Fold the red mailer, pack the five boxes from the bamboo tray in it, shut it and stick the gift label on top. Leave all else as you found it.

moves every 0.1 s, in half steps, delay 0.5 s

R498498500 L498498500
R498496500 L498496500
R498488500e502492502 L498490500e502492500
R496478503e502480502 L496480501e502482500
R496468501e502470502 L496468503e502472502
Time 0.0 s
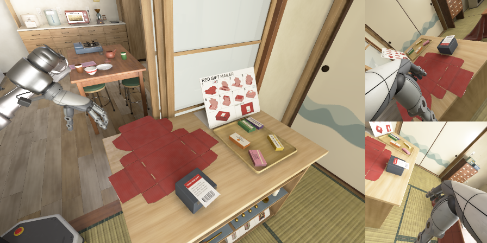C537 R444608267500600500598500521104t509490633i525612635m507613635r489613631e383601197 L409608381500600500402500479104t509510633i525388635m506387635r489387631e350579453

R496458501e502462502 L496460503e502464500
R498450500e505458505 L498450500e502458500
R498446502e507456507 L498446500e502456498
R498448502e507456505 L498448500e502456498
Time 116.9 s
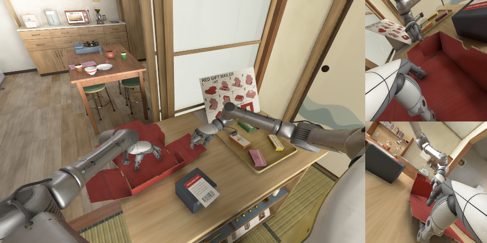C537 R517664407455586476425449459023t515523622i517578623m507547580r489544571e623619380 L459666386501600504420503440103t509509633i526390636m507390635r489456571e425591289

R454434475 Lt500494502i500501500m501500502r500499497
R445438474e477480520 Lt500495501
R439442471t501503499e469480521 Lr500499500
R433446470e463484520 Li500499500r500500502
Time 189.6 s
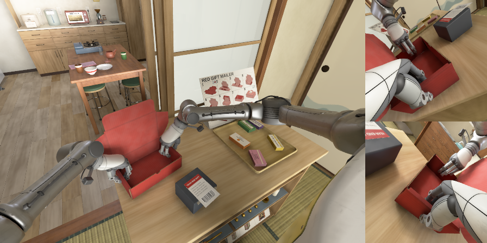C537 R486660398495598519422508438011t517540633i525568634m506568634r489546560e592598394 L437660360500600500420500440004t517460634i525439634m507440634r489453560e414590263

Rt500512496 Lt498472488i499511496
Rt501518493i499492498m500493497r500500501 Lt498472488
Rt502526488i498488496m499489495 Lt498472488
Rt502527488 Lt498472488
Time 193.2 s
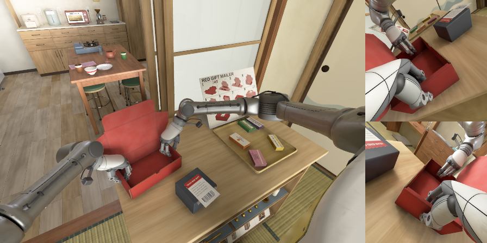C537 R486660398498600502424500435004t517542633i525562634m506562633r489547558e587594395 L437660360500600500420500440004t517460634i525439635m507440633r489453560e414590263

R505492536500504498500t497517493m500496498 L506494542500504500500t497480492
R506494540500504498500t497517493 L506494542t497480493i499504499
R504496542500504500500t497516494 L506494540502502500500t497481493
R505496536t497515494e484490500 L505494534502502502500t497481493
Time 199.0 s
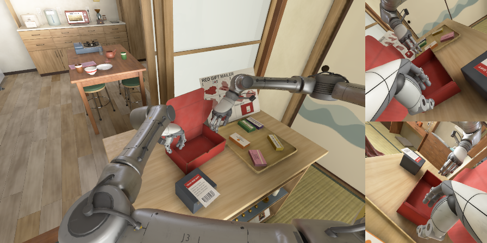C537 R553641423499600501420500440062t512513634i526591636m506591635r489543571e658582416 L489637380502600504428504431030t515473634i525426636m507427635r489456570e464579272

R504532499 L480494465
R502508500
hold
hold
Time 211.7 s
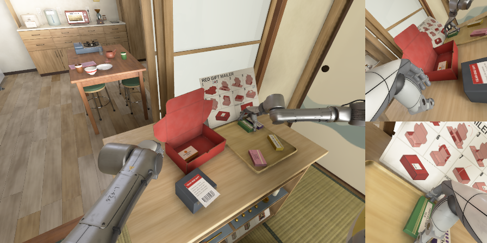C537 R596663457500600501456499590099t509493634i525613635m506603636r489544571e691605400 L474632356505598517470518406030t515472634i525426636m506427635r489456571e464568238

Rt499516501r500500497
Rt499517501i500496501r500500497
Rt499517502r500501497
Rt499518502i500497501m500488500r500501497
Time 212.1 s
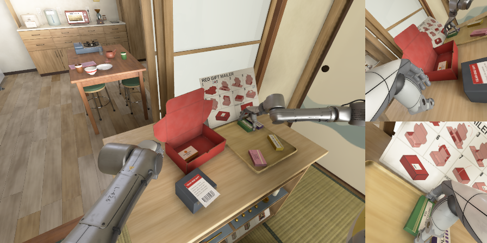C537 R596663457500600501456499590091t510499635i525607636m507605635r489544569e691605400 L474632356505598517470518406030t515472634i525426636m506427635r489456571e464568238

R502486500t499518502r500501497
R502460500t499518501
R497428494t498517501m500487500r500501498e503460520
R491402481500498500500t498517501
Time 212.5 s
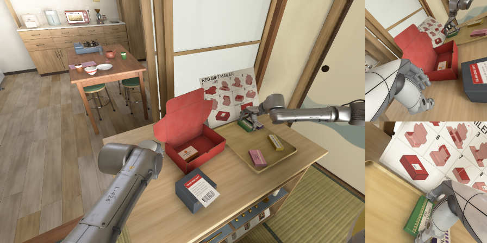C537 R596663457499600501456499590091t510498635i525606637m507604635r489544565e691605400 L474632356505598517470518406030t515472634i525426636m506427635r489456571e464568238

R475410455500494500500t498517502r499501499 L502498498
R452440422500488500500t498517502r499501499
R434468399498484498500t498517502
R422484390498484498500t498517501e445520510
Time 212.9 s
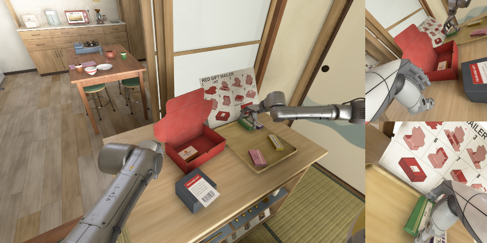C537 R596656457500600500456500590091t510499635i525607637m507604635r489545561e691601402 L474632356505598517470518406030t515472634i525426636m506427635r489456571e464568238

R415490394498486500500t498517501i500497501e429524511
R408492399500488500500t498517501e412530509
R401492406500492500500t498517501e398532506
R393494411500494500500t498517501e383528502
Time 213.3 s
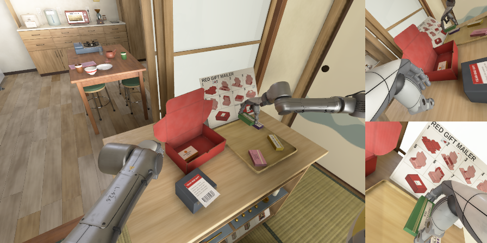C537 R587643443500600501450499586091t510498635i525606637m507604636r488546560e689598404 L474632356505598517470518406030t515472634i525426636m506427635r489456571e464568238

R388498416498494500500t498517501i500498500e376524497
R386498418498494500500t498517501e373520489
R389498436t498517502e379512486
R396498465500496500500t498518501e390500484
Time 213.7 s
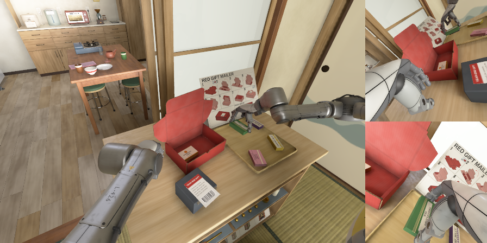C537 R571642425500600501443499582091t510499635i526606637m507604636r488546560e677603406 L474632356505598517470518406030t515472634i525426636m506427635r489456571e464568238

R408500506t498519501e413490489
R428500545t498519502i500501500m500489500e441480497
R456500555t498519502e466482501
R483496535t498519502e488490502
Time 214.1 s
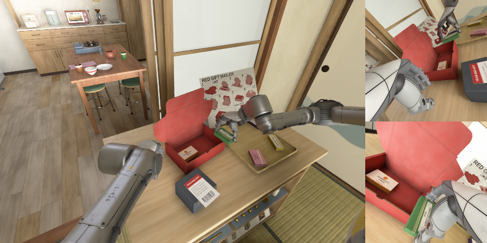C537 R545642407500600500440500580091t510498635i526605637m507603636r488546560e646608404 L474632356505598517470518406030t515472634i525426636m506427635r489456571e464568238

Rt498517501i500498500m500487499e500498500
Rt497516501i500497501m500486499
Rt497516501
R504500501500500502500t497516501
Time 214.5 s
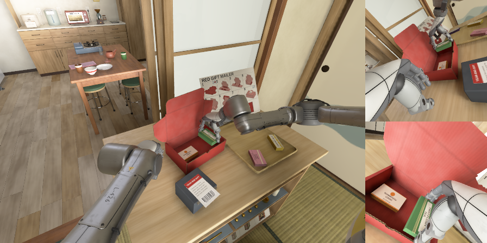C537 R530642411501600500439501579091t510498635i526606637m507604636r488546560e634606403 L474632356505598517470518406030t515472634i525426636m506427635r489456571e464568238

R502506502t497516501
R496532511t497516501
R491564518t497517501
R492586513t497517501
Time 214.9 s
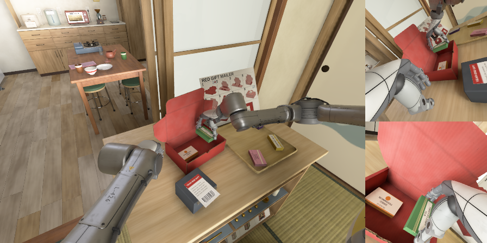C537 R529642413500600500439500579091t510499635i526607636m507604636r488546560e632605403 L474632356505598517470518406030t515472634i525426636m506427635r489456571e464568238

R497588505t497517501e497534478
R502568500t497517501e500526484
R504544499t497517501e500518488
R504520499t497517501
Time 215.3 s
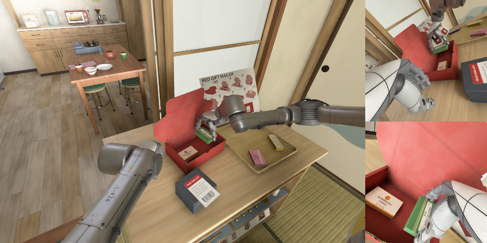C537 R527649415500600500439500579091t510499635i526607637m507604636r488546560e632607401 L474632356505598517470518406030t515472634i525426636m506427635r489456571e464568238

Rt497517501i500498500
Rt497517501
Rt497516501
Rt498512501m500489500
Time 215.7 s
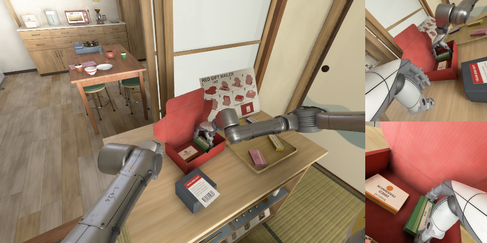C537 R527663416500600500439500579091t510499635i526607637m507604636r488546560e632613398 L474632356505598517470518406030t515472634i525426636m506427635r489456571e464568238

Rt499504500i500500501m500496500
R502496498t500499500i500501500m500501500
R502490498
R502480500i500501500m500501500
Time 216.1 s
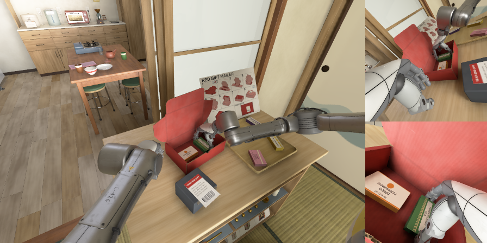C537 R527664416500600500439500579091t510499635i526606636m507604635r488546560e632613398 L474632356505598517470518406030t515472634i525426636m506427635r489456571e464568238

R504454499t500500501i500501500
R507428493m500501500
R515404479t500499500m500501500r500499501e502464524
R529400465t500498499m500504500r500498505e508464525
R561430446500498498500t500497499i500501499r500499507e535486519
R590468440500494498500t499496499r501500507e566508510
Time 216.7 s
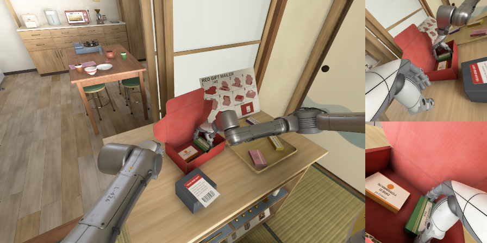C537 R527662416500600500439500579094t510497635i526608636m507606635r488546560e632613398 L474632356505598517470518406030t515472634i525426636m506427635r489456571e464568238

R613492485500488498500i500502499r501499506e606504516
R626498541500482498500r501498504e635484522
R629502575498480498500r500499503e651466521
R629502575498476498500
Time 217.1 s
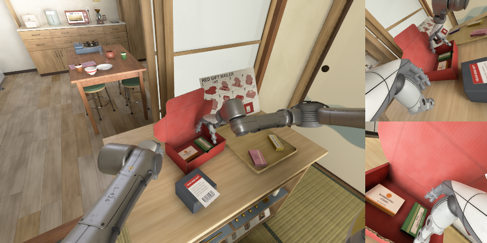C537 R529645412499600500439499579096t510496635i526609636m507608635r488545561e634607402 L474632356506598517470518406030t515472634i525426636m506427635r489456571e464568238

R629502549498462498500
R625502511500448500500
R603504458500438500500
R576508415498430500500
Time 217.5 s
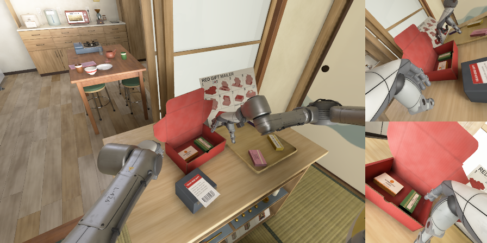C537 R550641409499600501433499574100t509492634i526605637m507610635r489544570e654607406 L474632356505598517470518406030t515472634i525426636m506427635r489456571e464568238

R556512388498426498500
R544518388498430498500
R530546419498450500500
R516570457496474501500e505520491
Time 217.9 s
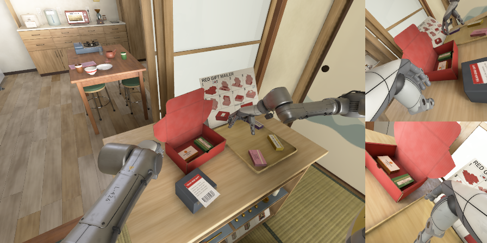C537 R578642419500600501413499550100t509492634i525605637m507610635r489544571e692594405 L474632356505598517470518406030t515472634i525426636m506427635r489456571e464568238

R508556485
hold
R502502498500500500500
hold
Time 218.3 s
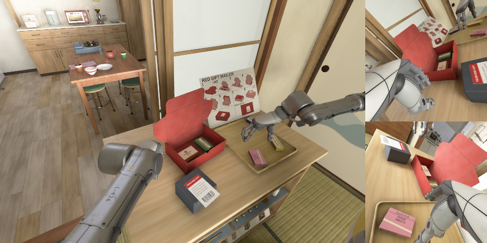C537 R589645398500600501400500503100t509492634i525605637m507610635r489544571e703588402 L474632356505598517470518406030t515472634i525426636m506427635r489456571e464568239

hold
R502526498t500501500m500498500
R500550498t501505500i500502499m500495500
R502552498i500502499
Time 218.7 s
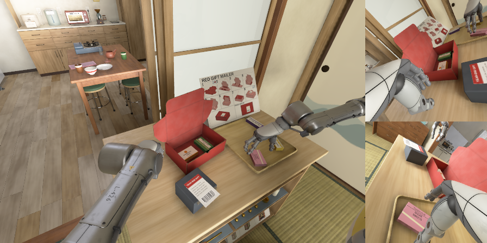C537 R591654395500600500400500497100t509492634i525605637m507610635r489544571e703590401 L474632356505598517470518406030t515472634i525426636m506427635r489456571e464568239

R502534500t501504500m500495500
R502518498t501504500i500504498m500495500
R502506498t501505500m500495500
Ri501509497m500495500
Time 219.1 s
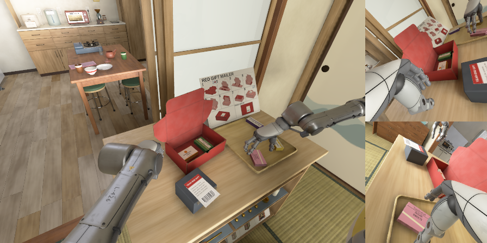C537 R590656395500600500400500497099t509492634i525605637m507610635r489544571e703592401 L474632356505598517470518406030t515472634i525426636m506427635r489456571e464568239

Rt501504500m500495500
Rt501504500m500495500
Rt501505500i500506498m500495500
Rt501504500m500495500
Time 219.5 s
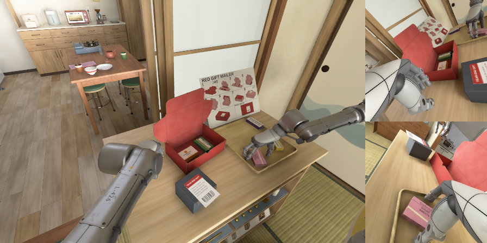C537 R590664394500600500400500497088t510499634i525603637m507603635r489544571e702597399 L474632356505598517470518406030t515472634i525426636m506427635r489456571e464568238

Rt501505500m500495500
Rt501504500m500495500
Rt501504500m500495500
Rt501504500m500495500
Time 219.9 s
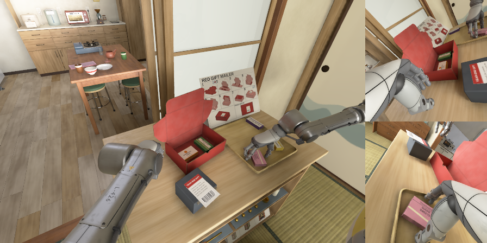C537 R590664395500600500400500497082t511504634i526607637m507597635r489544571e702597399 L474632356505598517470518406030t515472634i525426636m506427635r489456571e464568238

Rt501504500m500495500
Rt501504500m500495500
Rm500495500
Rt501503500m500495500
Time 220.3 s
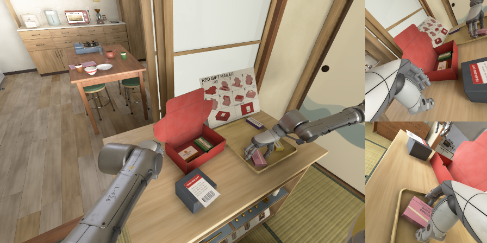C537 R590664394500600500400500497074t512509634i525607636m507591635r489544571e702597399 L474632356505598517470518406030t515472634i525426636m506427635r489456571e464568238

Rt500499500m499500500
Rt500506500i500502500m500498499
Rt501514499i500498501m500494499r500500497
Rt501521497i500494501m500490497
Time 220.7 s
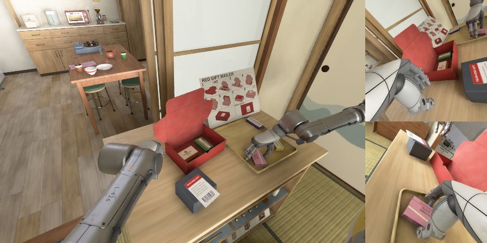C537 R590664395500600500400500497066t513514634i525607636m507585635r489544571e702597399 L474632356505598517470518406030t515472634i525426636m506427635r489456571e464568238

Rt501518497r500500497
Rt500517497i500495501m500487497r500500497
Rt500515498m500485497r500500497
Rt500514498r500500497
Rt500515497i500502499m499484496r500501497
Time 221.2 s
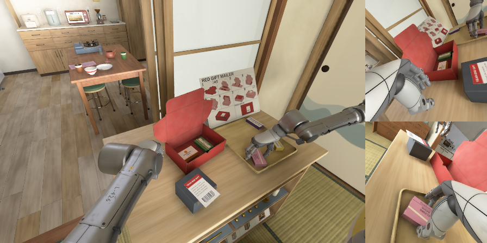C537 R590664395500600500400500497063t513516634i525608636m507584635r489544571e702597399 L474632356505598517470518406030t515472634i525426636m506427635r489456571e464568239

Rt500515497r500501497
Rt500516497i500502499r500501497
Rt500515497m500484496r500501497
R502496500t500515497
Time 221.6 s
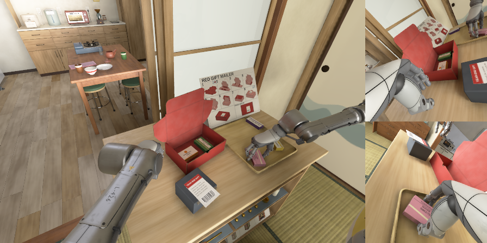C537 R590664395500600500400500497055t514520634i525597639m507585636r489544566e702597399 L474632356505598517470518406030t515472634i525426636m506427635r489456571e464568238

R502474500t499515497r500501499
R502444500t499515497
R498414510500506500500t499515497
R490398526500516500500t499516497
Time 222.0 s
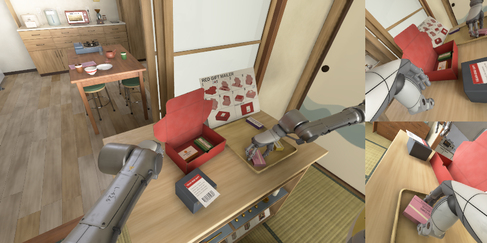C537 R590664394500600500400500497054t514520634i524594639m506585636r489545563e702597399 L474632356505598517470518406030t515472634i525426636m506427635r489456571e464568238

R480418556500534500500t499516497
R468454584500552500500t499516497
R462482597500562500500t499516497
R456488596500564500500t499516497
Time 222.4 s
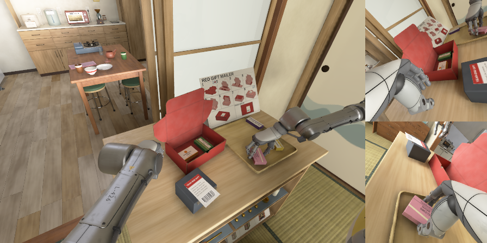C537 R591659395500600500400500497053t514520634i524594639m507585636r489546561e703594400 L474632356505598517470518406030t515472634i525426636m506427635r489456571e464568238

R444490573500560500500t499516497
R430492547502554500500t499516497e403544517
R407496502504546499500t498515497e379550513
R387496461504538499500t498515497e355554506
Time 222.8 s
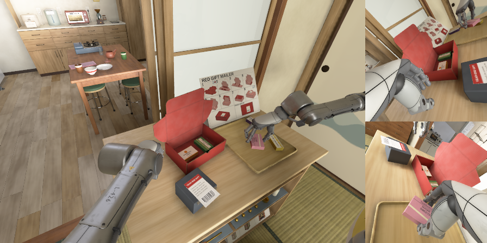C537 R587644405500600500402500519053t514520634i524594639m507585636r489546561e700588403 L474632356505598517470518406030t515472634i525426636m506427635r489456571e464568238

R376498430502528500500t498516497e342552496
R374498418502524500500t498516497e340542486
R379498434502520500500t498516497e349528479
R385500461502516502500t498516497e363512477
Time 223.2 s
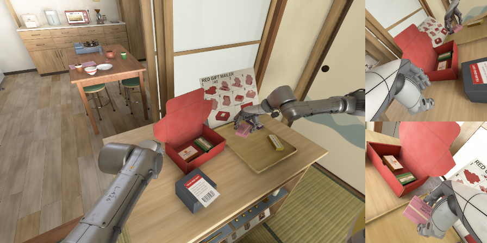C537 R575642421500600498418501557053t514520634i524594639m507585636r489546561e685597406 L474632356505598517470517406030t515472634i525426636m506427635r489456571e464568238

R404502509502510502500t498516497e401494485
R429502551t498515497
R462498552t498515497
R488498526t498516497
